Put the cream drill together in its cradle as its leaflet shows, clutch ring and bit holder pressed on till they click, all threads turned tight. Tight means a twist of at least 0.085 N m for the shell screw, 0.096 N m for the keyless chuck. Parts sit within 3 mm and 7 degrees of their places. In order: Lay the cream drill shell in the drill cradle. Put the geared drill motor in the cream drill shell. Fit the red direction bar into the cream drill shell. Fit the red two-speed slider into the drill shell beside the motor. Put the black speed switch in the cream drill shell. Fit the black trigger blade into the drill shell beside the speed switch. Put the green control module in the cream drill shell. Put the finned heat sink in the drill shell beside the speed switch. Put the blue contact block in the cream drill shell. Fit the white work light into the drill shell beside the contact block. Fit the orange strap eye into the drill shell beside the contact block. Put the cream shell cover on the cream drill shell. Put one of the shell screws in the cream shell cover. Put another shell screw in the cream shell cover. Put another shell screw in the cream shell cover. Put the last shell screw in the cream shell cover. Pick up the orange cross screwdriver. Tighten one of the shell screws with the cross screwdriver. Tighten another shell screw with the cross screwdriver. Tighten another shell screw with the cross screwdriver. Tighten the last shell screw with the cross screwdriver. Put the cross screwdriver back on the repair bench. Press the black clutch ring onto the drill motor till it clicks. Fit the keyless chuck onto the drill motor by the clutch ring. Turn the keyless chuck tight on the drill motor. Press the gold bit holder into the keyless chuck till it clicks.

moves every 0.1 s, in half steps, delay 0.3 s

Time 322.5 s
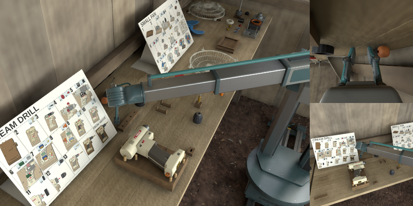C542 R471728500494571570400500491034e499685464

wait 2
R500496500
R500488500
R500468500
R498452502500500500494
R493438503494502501500
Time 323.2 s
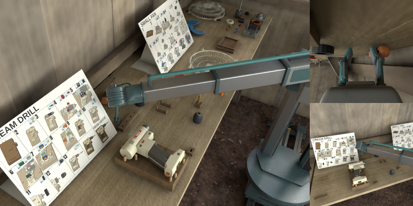C542 R471728500494571570400500491050e499685464

R485438505485506503500
R463452511464514505500
R444472518448522508500
R431488520435528508500
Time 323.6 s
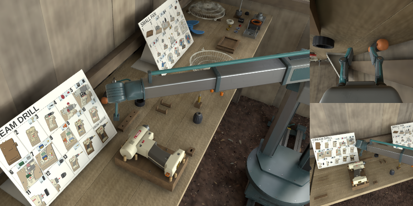C542 R470722500494571570400500491044e499679465

R431502520435530508500
R449520513450522505500
R468538508469514502500
R487554504
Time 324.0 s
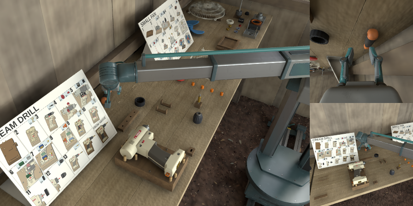C542 R465716502496583556400496499044e490667476

R496558501
R500548500
R500534500
R500518500
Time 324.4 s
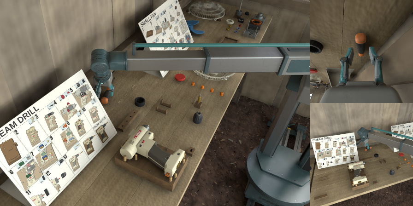C542 R457720504499595532401495513044e482666488

R500508500500500500460
R500502500500500500460
R500500500500500500460
hold
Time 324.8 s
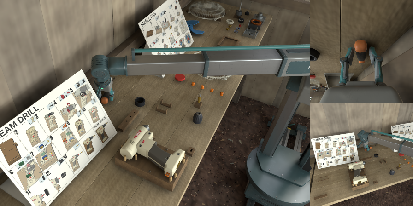C542 R457727504499595531401495513044e482672488

R500500500500500500466
hold
hold
hold
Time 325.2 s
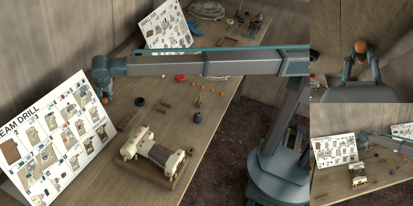C542 R457727504499595531401495513030e482672488

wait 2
R500498500
R500494500
R504490501
R514484499
R546480494500496500500
R581476491500492500500
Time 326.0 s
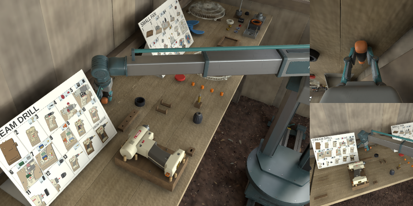C542 R456727504499595531401495513029e482672488

R619470486500488500500
R644468482500486500500
R658466481500486498500
R662468482500484498500
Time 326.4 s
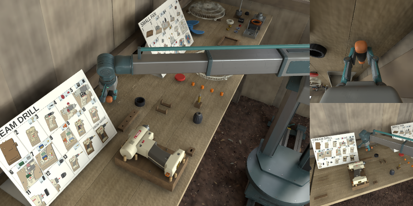C542 R462724503499595531401495511029e488669488

R664468484500484498500
R662468484500484500500
R658470481500484500500
R648470483500486500500
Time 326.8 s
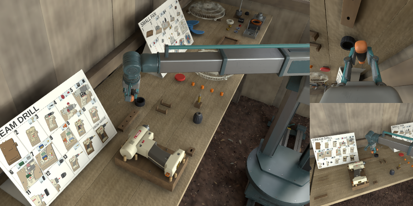C542 R489718500496595531400495502029e513665485

R614478487502488500500
R575484492
R527496495
R488504498500498498500
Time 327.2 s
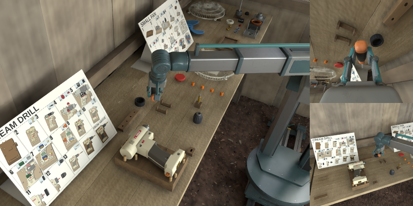C542 R514713497493595530400495494029e540660483

R439516501
R396526503
R361536502
R345540503
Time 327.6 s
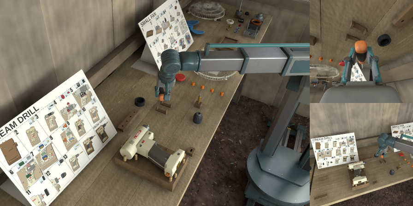C542 R519713497492595531401495491029e549659483

R338540504
R338540504
R353536503
R378532501
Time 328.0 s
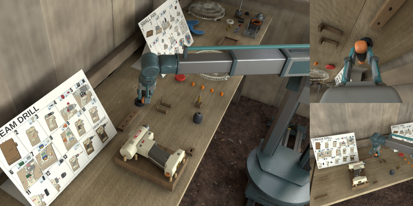C542 R498718497493595531401496491029e530663483

R418526501
R455522500
R482516501
R494512499
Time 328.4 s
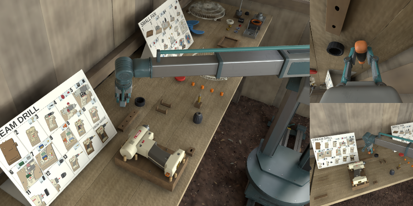C542 R475724497493595531401496491029e506669483

hold
R500504500
hold
hold
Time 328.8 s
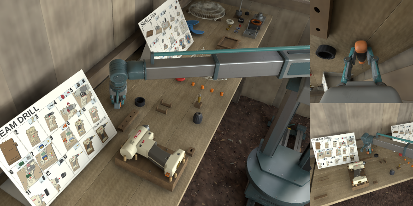C542 R471727497493595530401495491029e500672483

hold
R500502500500500500513
hold
hold
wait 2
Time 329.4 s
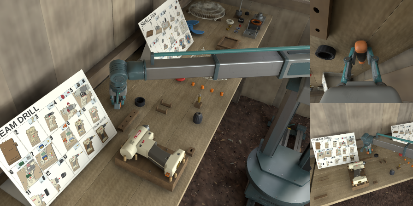C542 R471727497492595531401495491032e500672483

hold
R500492500500500498500
R502482500501500496500
R500466500
R502456500498500500523
R506456501493502503500
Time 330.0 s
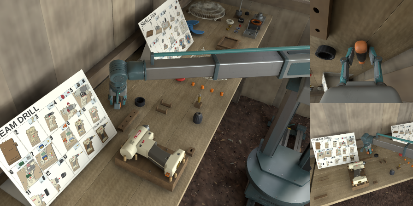C542 R471727497493595531401495491042e500672483

R518464503485506503500
R539472507467512504500
R563478514447520502500
R582476520431526501500
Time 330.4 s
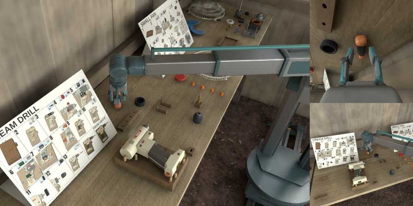C542 R471720497493595529400496491044e500667483

R592474519421530499500
R592478519419530499500
R586488516423528498500
R566498515439522499500
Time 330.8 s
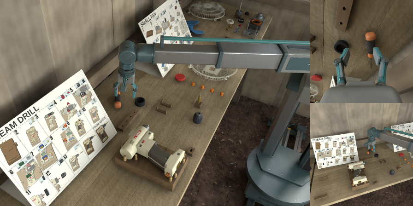C542 R481717500494600502400494504065e508661496

R545506509459514500500
R524506504478508500500
R510506502
hold
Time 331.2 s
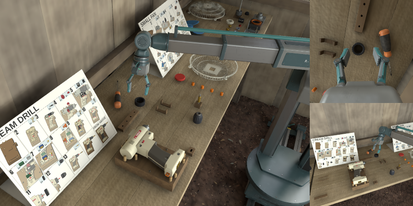C542 R494715502492593465402499520065e523661519

hold
hold
hold
hold
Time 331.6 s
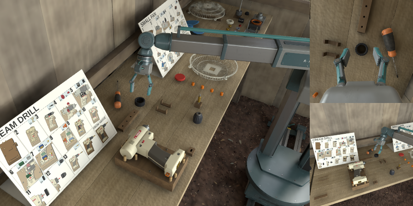C542 R496716503491591459402500522065e526664523

R500510500
R500522502
R500538502500498500500
R500548502
R500552500
R500550500
R500540500
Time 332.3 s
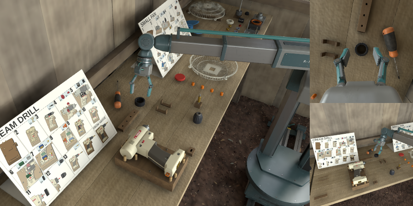C542 R496718503491591459402500522065e526666524

R500528500
hold
hold
hold
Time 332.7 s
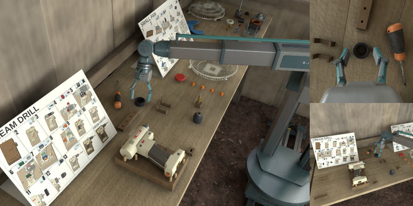C542 R496726503491591459402500521065e526674524

R500500500500500500460
R500500500500500500460
R500500500500500500460
R500500500500500500460
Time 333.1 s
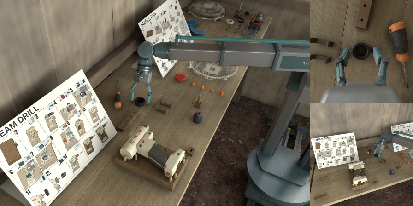C542 R496728503491591459402500521065e526675524

R500500500500500500460
R500502500500500500490
R500500500500500500490
R500500500500500500490
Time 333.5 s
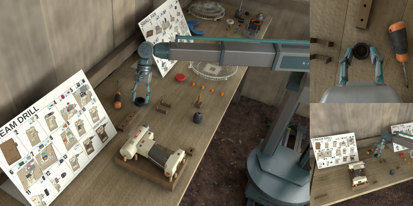C542 R496728503491591459402500521047e526675524

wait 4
R500492500
R500482500500502500500
R500464498498506500500
R503452494497512495500
R505456485490532488500
R509468475484552479500
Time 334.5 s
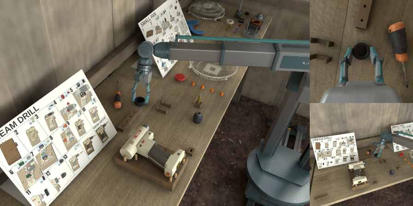C542 R496727503491591459402500521047e526674524

R510484467475570469500
R511490461472580464500
R512494459469584460500
R514494458469584458500
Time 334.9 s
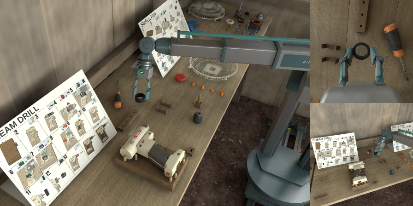C542 R496721502490590457405504531047e527669523

R514496460468582455500
R514494460466582453500
R514494460465580451500
R514494460465578449500
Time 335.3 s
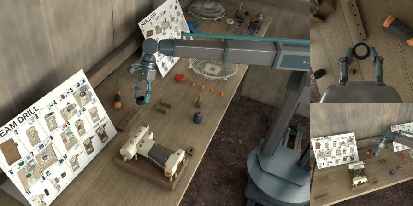C542 R499719495487584448434532569047e531670522

R514494460463576446500
R514494458464576444500
R514494458462574442500
R514494458461572440500
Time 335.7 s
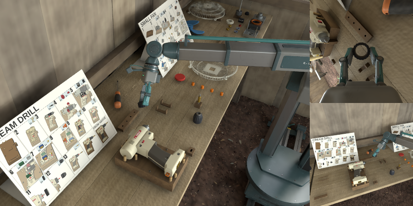C542 R501718488483578439481558579047e535673521

R512496459461570440500
R514496460459568437500
R514494460459566435500
R514494460458564433500
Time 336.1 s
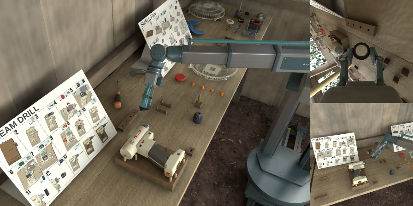C542 R503717482479570432532570563047e540676518

R514494460458560433500
R512494459458558431500
R514494460456556431500
R514494460456554429500
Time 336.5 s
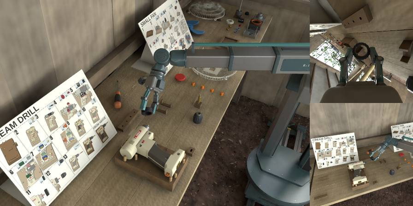C542 R505717476477563426570564533047e544679516

R514494460455552426500
R512494458455550426500
R511494455455546426500
R507494452458542431500
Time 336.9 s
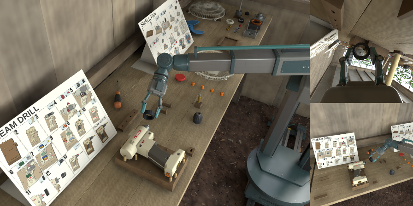C542 R507716469474553419595530489047e547683513

R502496456466532445500
R497496463476522463500
R497498475
hold
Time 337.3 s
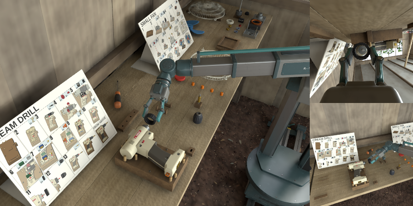C542 R509715461471544415591485462047e550686509

R499500496498500498500
hold
hold
hold
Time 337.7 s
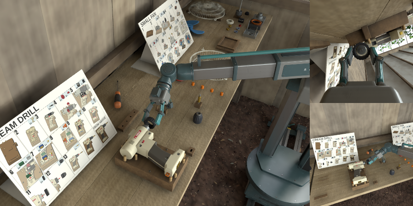C542 R509714456470540413583467456047e551688506

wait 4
R498500498500500498500
R497498495
R494498491502500498500
R492498486
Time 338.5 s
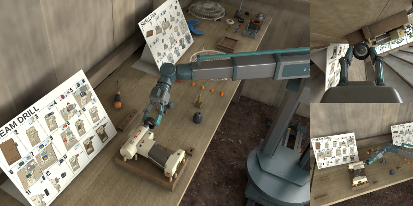C542 R508714456470540413583466456047e550688506

R491500484
R491500482
R489500482
R489500482
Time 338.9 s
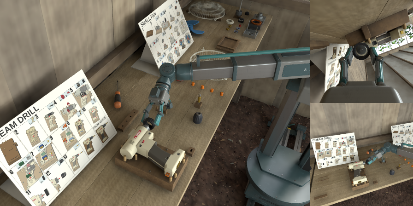C542 R508714455471541413583466456047e549687505

R491500484
R492500486
R496500491
hold
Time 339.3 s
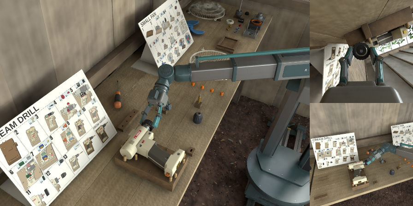C542 R506714452471541414583466456047e548687502

R498500498
hold
hold
R500500498
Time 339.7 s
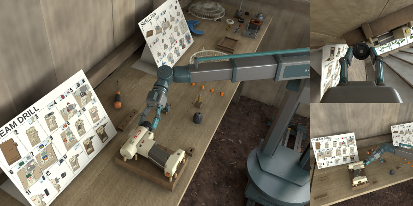C542 R505714451471541414583466456047e547687500

R499500496
R496500491
R492500486
R491500484
R491500482
R492500486
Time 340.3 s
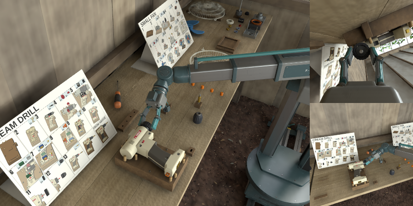C542 R505714450471541414583466456047e546687500

R494500489
hold
hold
hold
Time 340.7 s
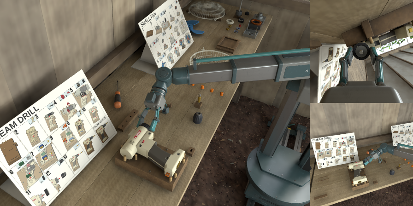C542 R503714447471541414583466456047e545687498

hold
R500500498
R500500500
R502500502
R505500507
hold
R505500507
R503500505
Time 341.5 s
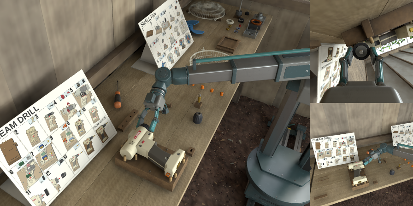C542 R503714447471541413583466456047e545687497

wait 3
R502500502
R500500500
R498500498
R497500495
R497500495500500500511
R497500495
hold
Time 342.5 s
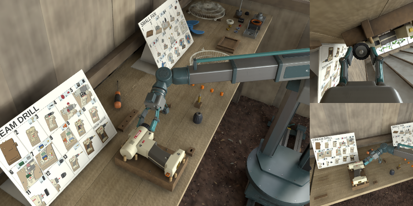C542 R504714448470541414583466456047e545687498

hold
hold
hold
hold
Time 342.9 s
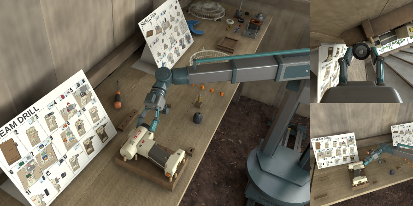C542 R503714447470541414583466456056e545687497

hold
R503496507
R506490513
R509478526
R516472534504498501500
R529476538515494505500
R548486538531490510500
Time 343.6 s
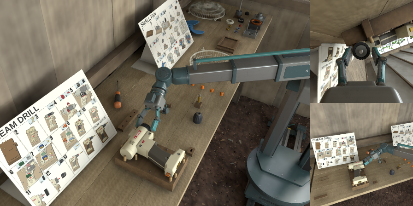C542 R503714448470541414583466456058e545687498

R574496540550480516500
R596502543567472521500
R611506547577462521500
R619506551582456520500
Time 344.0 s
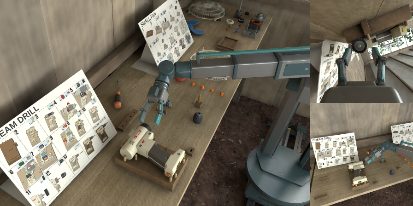C542 R507710453471546416585471455058e549681502

R620506553583450516500
R622506556581446511500
R622504556580442507500
R622506556579440501500
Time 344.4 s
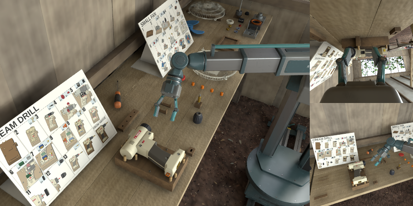C542 R521710459477569431593493463058e561669499

R618510553574440496500
R609516549569444491500
R584520538553456490500
R556522525536468491500
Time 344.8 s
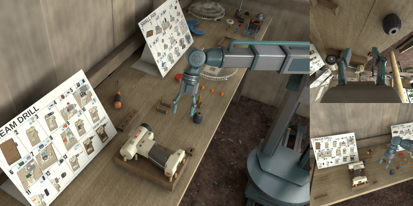C542 R543711469489594466599511498058e574659491

R530516514
R513510505509492496500
hold
hold
